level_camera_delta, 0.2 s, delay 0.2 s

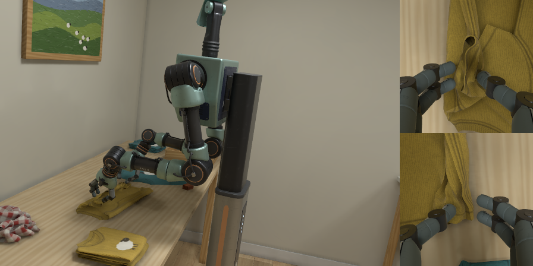R -293 601 1707, -43 87 -22, -89 -37 28, 25, tips 0 -21 146, 12 21 147, -12 21 147. L -337 598 1452, -29 85 45, 86 44 -27, 26, tips 0 22 146, 12 -21 147, -12 -21 147. Base. Camera 646, 2 19 98, 99 -12 0

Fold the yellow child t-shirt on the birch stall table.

R498480501496500489507t500496500i500504500m500503500 L495480502496499487506t500503500i500497500m500497500 B500500500
